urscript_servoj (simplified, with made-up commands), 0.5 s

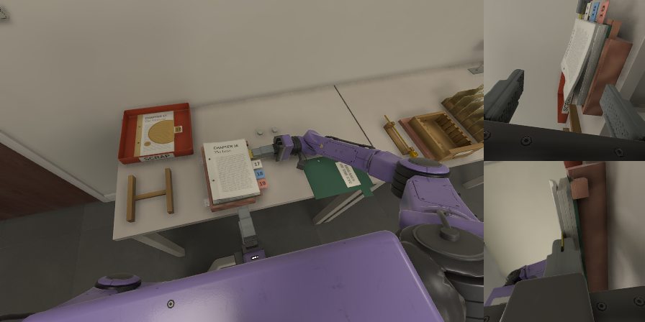R joints 44 48 100 69 16 -83 -12, 483 -142 59, -1 100 0, 0 0 -100, 2. L joints 16 10 74 107 -127 139 -55, 261 -51 97, 100 2 -6, -6 0 -100, 94. Torso joints 735. Base. Head -12 60. Camera 115 -14 684, 48 -10 -87, -21 -98 0
right: servoj([0.7728, 0.8338, 1.7469, 1.2065, 0.2867, -1.4441, -0.2062])
right: rq_move(251)
left: servoj([0.2840, 0.1709, 1.2946, 1.8714, -2.2223, 2.4189, -0.9642])
left: rq_move(0)
set_torso([0.735])
set_base([0.000, 0.000, 0.0000])
set_head([-0.2128, 1.0523])

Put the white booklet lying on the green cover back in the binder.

right: servoj([0.7712, 0.8399, 1.7461, 1.2076, 0.2874, -1.4461, -0.2074])
right: rq_move(254)
left: servoj([0.2842, 0.1702, 1.2950, 1.8710, -2.2214, 2.4187, -0.9646])
set_base([0.000, 0.000, -0.0003])
